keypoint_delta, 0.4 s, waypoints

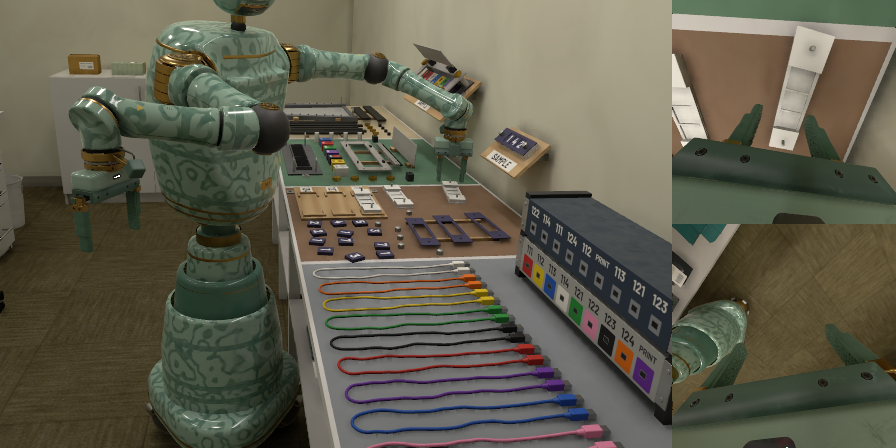R -385 398 1009, 0 100 0, -38 0 -92, 110. L 364 502 1810, 0 100 0, 100 0 -4, 59. Base. Camera 557, 1 34 94, 100 -3 0

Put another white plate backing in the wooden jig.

R500500500 L515507508502500500502501500 B500500500
